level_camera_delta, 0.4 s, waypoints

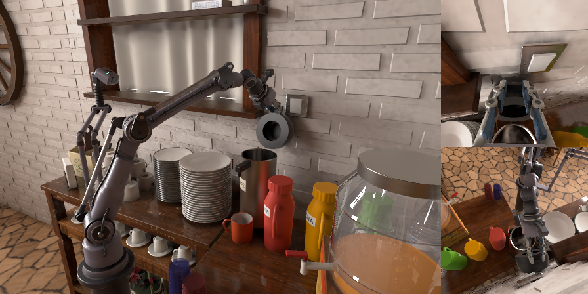R 212 239 1096, 53 57 62, 76 0 -65, 30. Camera 1541, 0 34 94, 100 1 0

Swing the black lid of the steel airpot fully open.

R500502501501500501496
